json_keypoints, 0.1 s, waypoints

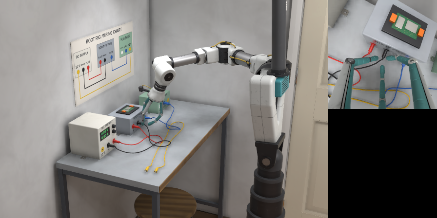R 661 -128 51, 38 1 -92, -6 -100 -4, 28, tips 0 -21 200, 17 10 199, -17 10 199. Base. Camera -356 1669 914, 42 -83 -36, -89 -45 -1
{"arm": {"points": [615.2, -129.7, 161.8, 662.5, -104.1, 51.9, 659.8, -152.0, 50.0], "thumb": [0.0, -20.8, 199.6], "index": [17.5, 10.5, 199.4], "middle": [-17.3, 10.0, 198.9]}, "base": [0.0, 0.0, 0.000]}

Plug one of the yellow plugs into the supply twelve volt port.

{"arm": {"points": [567.1, -116.7, 186.1, 615.5, -88.1, 77.4, 617.1, -136.2, 76.1], "index": [17.1, 10.8, 199.1], "middle": [-17.1, 9.8, 198.6]}, "base": [0.2, -0.1, 0.001]}
